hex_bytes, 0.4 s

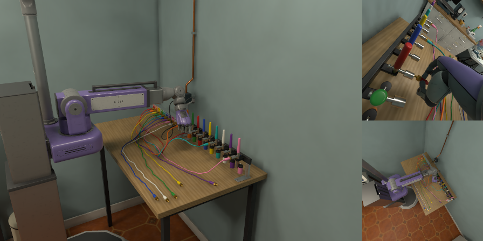R 30 638 1427, -1 99 13, 32 13 -94, 0, tips 17 38 105, 19 56 103, 7 32 70, -8 29 64, -17 31 57. Base. Camera 742, 0 36 93, 100 0 0

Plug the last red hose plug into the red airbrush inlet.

83D7FA801800800800FFF800800800800800800800800800800800800800800800800800800
